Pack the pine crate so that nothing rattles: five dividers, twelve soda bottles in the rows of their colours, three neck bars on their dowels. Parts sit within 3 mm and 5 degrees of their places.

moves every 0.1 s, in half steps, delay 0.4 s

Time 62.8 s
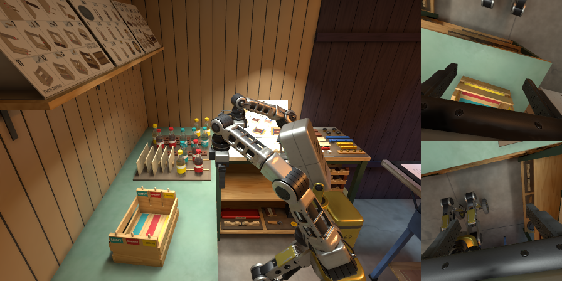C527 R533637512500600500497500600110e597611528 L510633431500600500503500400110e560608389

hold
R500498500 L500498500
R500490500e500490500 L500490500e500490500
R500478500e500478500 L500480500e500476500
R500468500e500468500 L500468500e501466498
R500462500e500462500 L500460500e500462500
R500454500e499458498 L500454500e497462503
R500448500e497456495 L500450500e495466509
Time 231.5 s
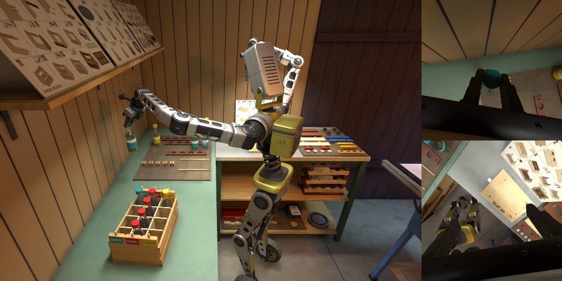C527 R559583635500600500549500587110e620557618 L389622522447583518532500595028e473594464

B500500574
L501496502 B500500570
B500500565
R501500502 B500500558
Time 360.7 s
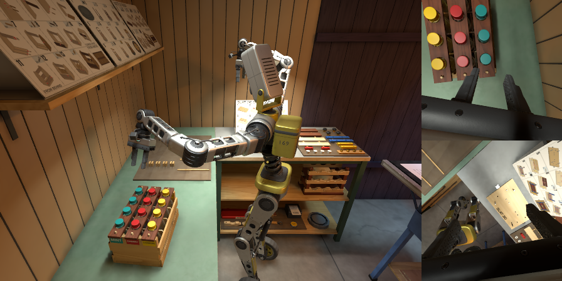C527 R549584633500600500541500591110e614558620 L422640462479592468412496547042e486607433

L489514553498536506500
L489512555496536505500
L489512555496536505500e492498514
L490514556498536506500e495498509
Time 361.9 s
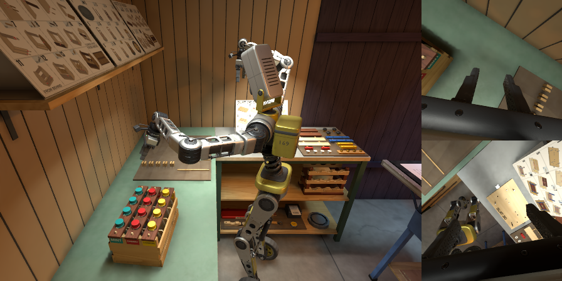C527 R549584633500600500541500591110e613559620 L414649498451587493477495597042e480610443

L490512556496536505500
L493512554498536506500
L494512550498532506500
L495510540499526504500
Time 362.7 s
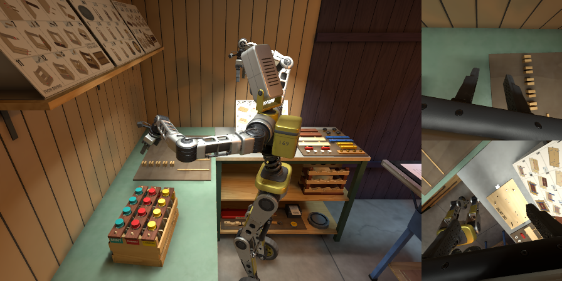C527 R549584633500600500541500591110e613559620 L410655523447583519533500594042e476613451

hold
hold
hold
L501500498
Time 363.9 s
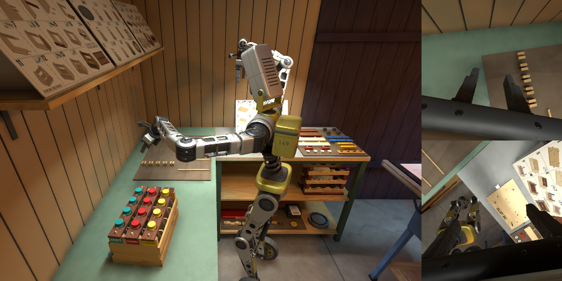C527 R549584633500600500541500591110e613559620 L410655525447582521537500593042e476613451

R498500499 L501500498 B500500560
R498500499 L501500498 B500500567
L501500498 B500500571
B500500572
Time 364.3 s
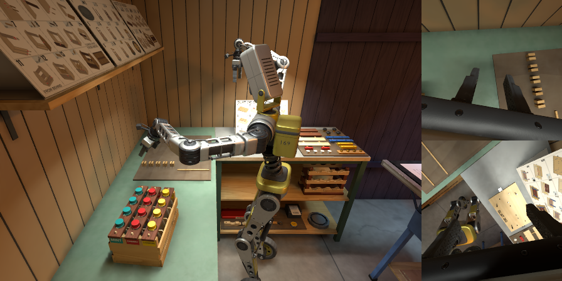C527 R538584629500600500532500595110e601559624 L410655509446582516528500596042e485613440

B500500570
R500500500 B500500566
B500500559
B500500549
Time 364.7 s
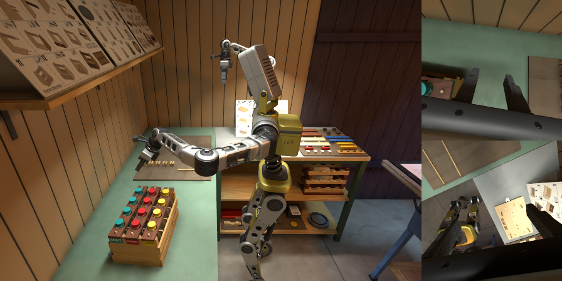C527 R516584618500600500512500599110e579558625 L417655473443582504508500600042e505613421

B500500537
R501500502 L499500502 B500500525
B500500511
R501500502 L499500504
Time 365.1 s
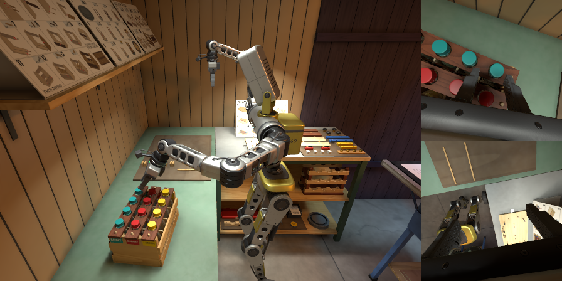C527 R499584603500600500492500600110e559558623 L429655442444582493488500599042e525613408

hold
hold
hold
L495524503
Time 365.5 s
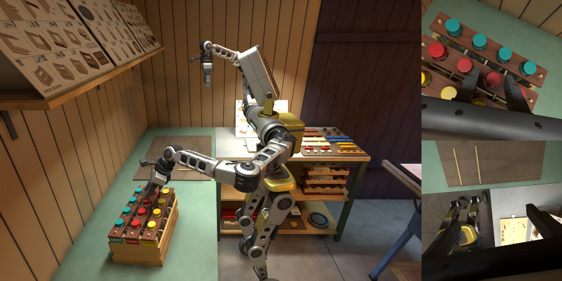C527 R494584598500600500486500599110e555559622 L435655432444582490482500598042e530613406

L492548506
L495552505
L498540501
L502522501
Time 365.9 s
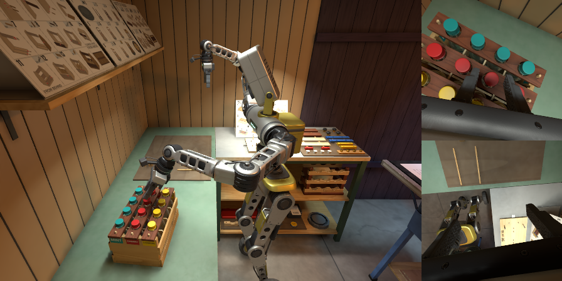C527 R494584598500600500486500599110e555559622 L434655433444582490482500598042e529614406

hold
L500500500
hold
L500500500500500500460
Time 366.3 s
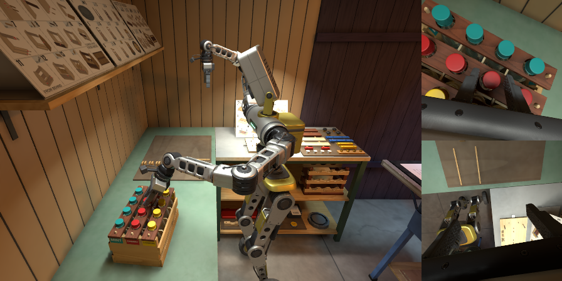C527 R494584598500600500486500599110e555559622 L433666434444582490482500598042e528618407

L500500500500500500460
L500500500500500500472
hold
hold
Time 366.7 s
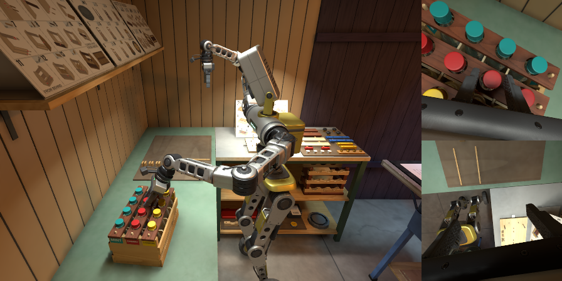C527 R494584598500600500486500599110e555559622 L433666434444582490482500598028e528618407

L501494498
L502488499
L501486498
L500490500
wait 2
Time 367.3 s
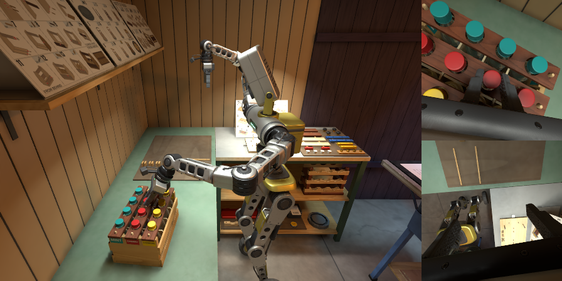C527 R494584598500600500486500599110e555559622 L434665434445583490482500598028e529618407

hold
hold
L502496501
L501494502
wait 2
L500498500
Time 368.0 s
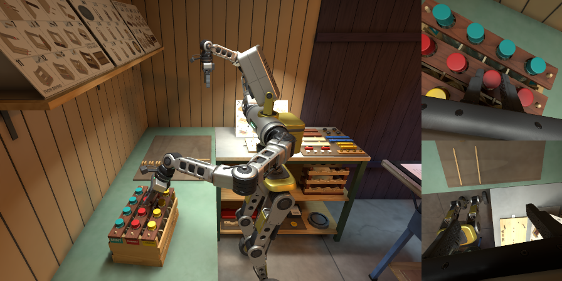C527 R494584598500600500486500599110e555559622 L434664434444582490482500598028e529617407

hold
L500500500
L502502499
L502504499
L502504501
L500504500
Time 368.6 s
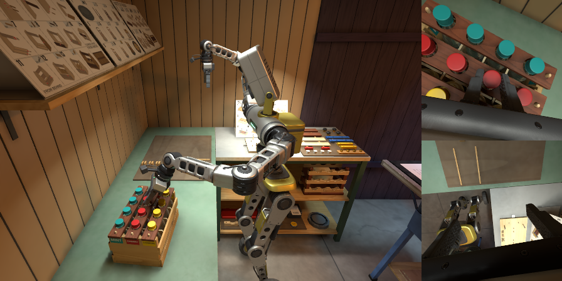C527 R494584598500600500486500599110e555559622 L433664434444582490482500598028e529617407

L500506500
hold
L502502501
hold
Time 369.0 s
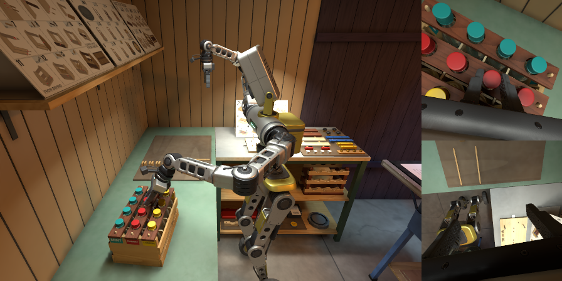C527 R494584598500600500486500599110e555559622 L434665434444582490482500598028e529618407

hold
L500502500502500501510
L500502500502500501509
hold
hold
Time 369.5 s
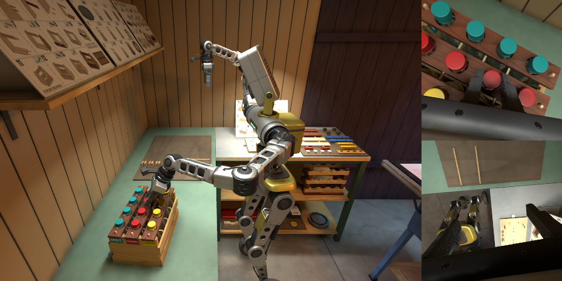C527 R494584598500600500486500599110e555559622 L434666434444582490482500598028e529618407

L500486500
L500460500
L503436503500500500540
L510424507500500500540
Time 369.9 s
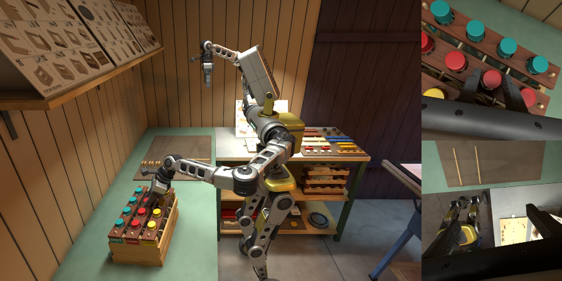C527 R494584598500600500486500599110e555559622 L434666434444582490482500598037e529618407

L529424516500500500535
L552432529
L566442540e523466486
L571446543e520470489
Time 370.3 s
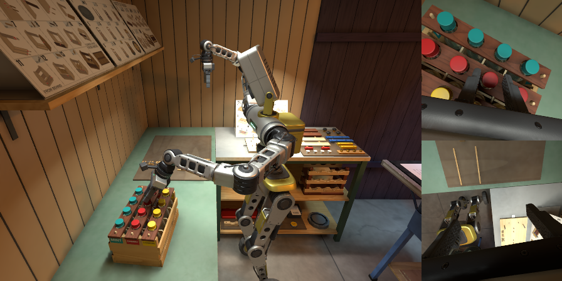C527 R494584598500600500486500599110e555559622 L434656434444582490482499598061e529614406

L564456537e517482490
L548470528e509484496
L528482518
hold
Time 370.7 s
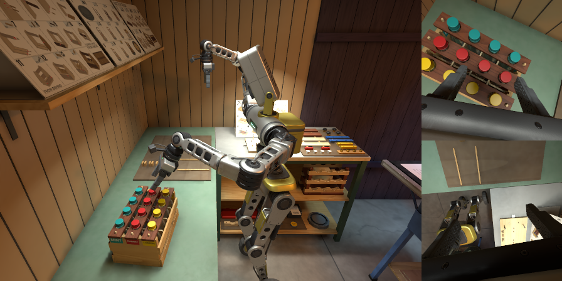C527 R494584598500600500486500599110e555559622 L446641441443582490482500598080e534607403

L502500501
hold
hold
hold
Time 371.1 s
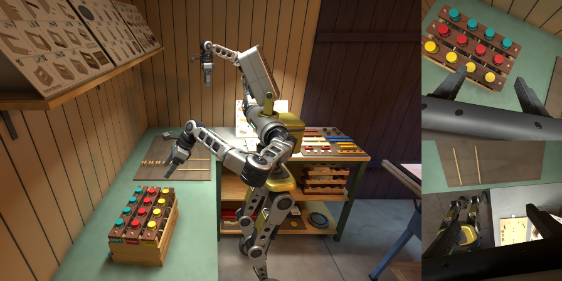C527 R494584598500600500486500599110e555559622 L455635447443582490482499598080e536605402

hold
hold
hold
hold
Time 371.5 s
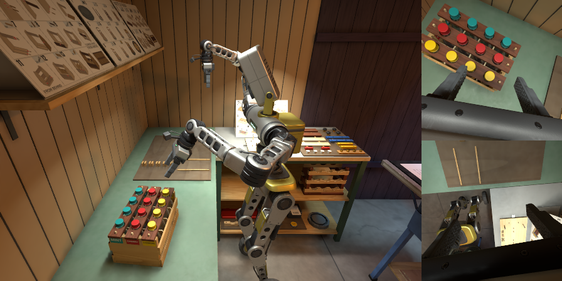C527 R494584598500600500486500599110e555559622 L455635447444582490482499598080e536605402

hold
hold
hold
hold
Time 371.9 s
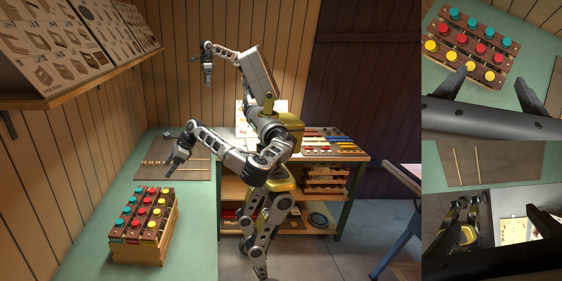C527 R494584598500600500486500599110e555559622 L455635446444582490482499598080e536605402

done
